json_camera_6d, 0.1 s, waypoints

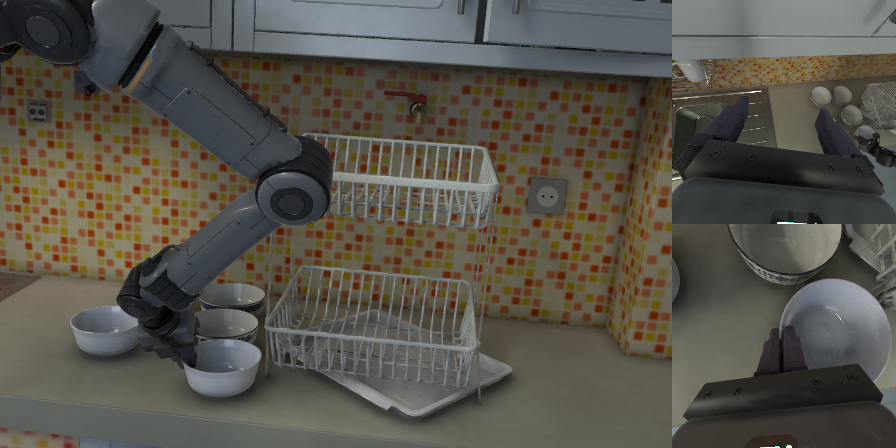R -275 249 1213, 17 67 73, 98 -14 -10, 8. L -826 -372 1197, 27 48 84, 91 14 -38, 94. Camera 601, 6 -97 -24
{"right": {"position": [-0.275, 0.249, 1.213], "rotation": [-0.039, -0.733, 0.680, 0.985, -0.144, -0.098], "gripper": 0.008}, "left": {"position": [-0.826, -0.372, 1.197], "rotation": [0.302, -0.866, 0.399, 0.914, 0.144, -0.378], "gripper": 0.094}}

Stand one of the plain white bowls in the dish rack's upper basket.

{"right": {"position": [-0.274, 0.232, 1.198], "rotation": [-0.034, -0.733, 0.679, 0.987, -0.133, -0.094], "gripper": 0.000}, "left": {"position": [-0.826, -0.372, 1.197], "rotation": [0.301, -0.866, 0.399, 0.914, 0.144, -0.378], "gripper": 0.094}}
